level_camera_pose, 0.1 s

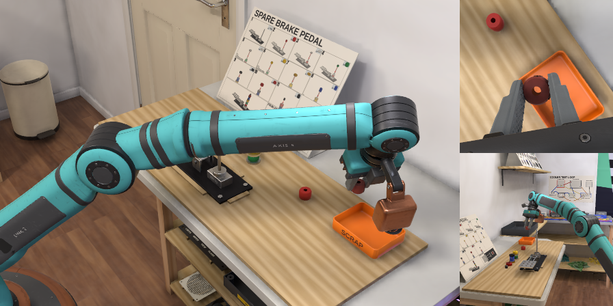R 264 746 958, -10 91 41, 97 0 23, 27. Camera 887, -1 57 82, 100 1 0
R566686489490591541597500523027

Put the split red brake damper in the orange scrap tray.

R573697486490591541597500523000
